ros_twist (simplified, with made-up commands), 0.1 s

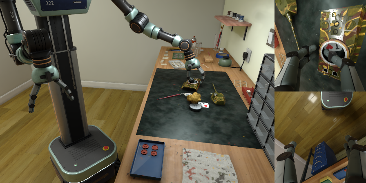R 432 -237 144, 0 0 -100, 0 100 0, 126, tips 0 -75 146, 12 74 147, -12 74 147. L 551 578 25, 42 10 -90, -83 -36 -42, 19, tips 0 18 145, 12 -18 146, -12 -18 146. Camera 1142 -403 510, -69 57 -45, 65 76 -2

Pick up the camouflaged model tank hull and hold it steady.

right_twist: {linear: {x: 0.000, y: 0.000, z: 0.000}, angular: {x: 0.00, y: 0.00, z: 0.00}}
right_gripper: {position: 0.126}
right_thumb: {thumb_x: 0.000, thumb_y: 0.000, thumb_z: 0.000}
right_index: {index_x: 0.000, index_y: 0.000, index_z: 0.000}
right_middle: {middle_x: 0.000, middle_y: 0.000, middle_z: 0.000}
left_twist: {linear: {x: -0.001, y: 0.000, z: -0.021}, angular: {x: 0.00, y: 0.00, z: 0.00}}
left_gripper: {position: 0.011}
left_thumb: {thumb_x: 0.000, thumb_y: 0.000, thumb_z: 0.000}
left_index: {index_x: 0.000, index_y: 0.012, index_z: 0.003}
left_middle: {middle_x: 0.000, middle_y: 0.012, middle_z: 0.003}
